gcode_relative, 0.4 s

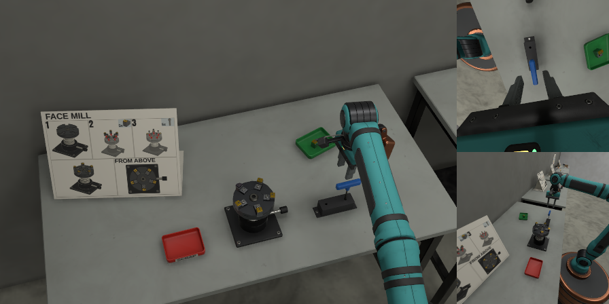R 504 88 1085, -1 1 -100, 91 42 0, 40. Camera -487 310 2374, 62 8 -78, 10 -99 -2

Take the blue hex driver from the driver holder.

G91 G1 X2.8 Y-8.5 Z-16.4 A0.0 B0.1 C-1.2 S40.3
